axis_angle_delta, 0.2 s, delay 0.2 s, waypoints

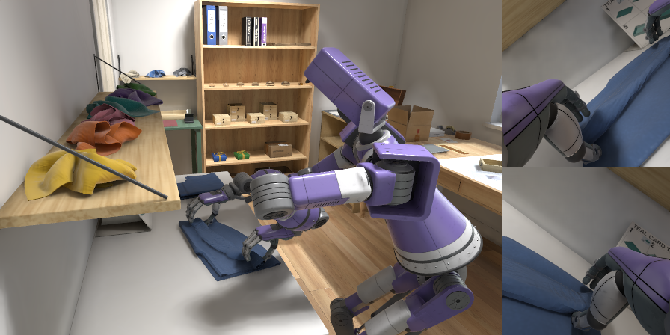R 660 -53 832, 42 28 -87, 72 47 50, 48, tips 15 16 124, 21 78 125, 4 78 125, -13 79 121. L 426 131 833, 39 15 -91, -84 -33 -42, 48, tips 15 -15 124, 21 -78 125, 4 -78 126, -12 -78 121. Base. Camera 311 1074 1460, 13 -93 -33, -99 -15 2

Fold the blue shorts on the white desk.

right position: 0.1 0.4 -0.1; rotation: -0.60 0.77 0.22 10.3; gripper: 4.8; thumb: 0.0 0.0 0.1; index: 0.0 0.0 0.0; middle: 0.0 0.0 0.0; ring: 0.0 -0.1 0.0
left position: 0.4 -0.2 -0.1; rotation: -0.34 0.94 0.06 8.2; gripper: 4.8; thumb: 0.0 0.0 0.0; index: 0.0 -0.1 0.0; middle: 0.0 0.0 -0.1; ring: -0.1 0.0 0.1
base: 0.0 0.0 0.0
